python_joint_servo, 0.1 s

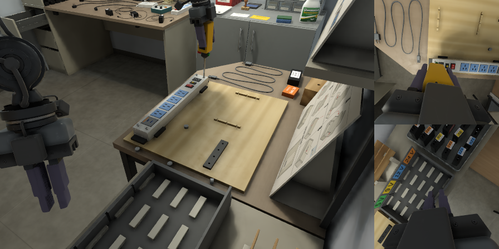R joints -38 51 12 109 -38 -51 106, 311 -528 198, 30 -30 -91, -70 -71 0, 14. L joints -38 27 -26 130 14 -75 17, 210 188 197, 20 -2 -98, -10 -100 0, 46. Torso joints 680. Base. Camera 616 -615 531, -41 66 -63, 86 51 -3
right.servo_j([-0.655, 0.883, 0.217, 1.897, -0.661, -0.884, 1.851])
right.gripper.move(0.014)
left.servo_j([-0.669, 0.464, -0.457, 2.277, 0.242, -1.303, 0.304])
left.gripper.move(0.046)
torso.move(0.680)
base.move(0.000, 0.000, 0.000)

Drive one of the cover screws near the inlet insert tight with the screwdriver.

right.servo_j([-0.659, 0.883, 0.221, 1.898, -0.663, -0.882, 1.852])
left.servo_j([-0.672, 0.449, -0.453, 2.261, 0.241, -1.299, 0.304])
left.gripper.move(0.036)
base.move(0.000, 0.000, 0.001)
